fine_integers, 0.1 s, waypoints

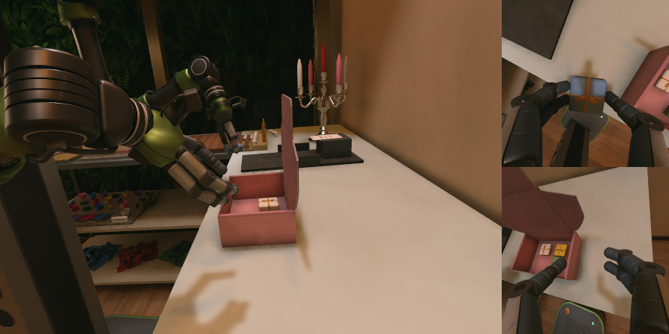R 557 -196 185, 60 39 -70, 32 -92 -23, 54, tips 0 -36 145, 12 35 146, -12 35 147. L 478 229 139, 14 18 -97, 47 -88 -10, 48, tips 0 35 145, 12 -29 147, -12 -29 147. Base. Camera 671 -584 331, -16 94 -31, 99 14 -8
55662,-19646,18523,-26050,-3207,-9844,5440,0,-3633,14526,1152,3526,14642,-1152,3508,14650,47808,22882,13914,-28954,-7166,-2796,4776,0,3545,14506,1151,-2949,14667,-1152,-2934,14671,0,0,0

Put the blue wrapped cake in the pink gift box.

55668,-19658,18517,-26041,-3202,-9839,5396,0,-3642,14522,1152,3564,14646,-1151,3490,14710,50212,11384,13243,-30005,-3262,-3070,3341,0,3013,14436,1152,-2556,14612,-1152,-2452,14580,-1,0,3
